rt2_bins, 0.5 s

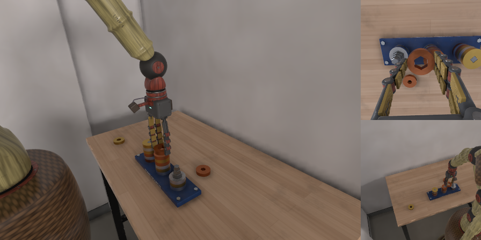R 449 -181 155, 0 1 -100, 29 96 1, 56. Base. Camera 3 -643 533, 70 58 -41, 62 -79 -6

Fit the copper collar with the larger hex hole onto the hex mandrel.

0 122 78 113 128 127 124 177 128 128 128
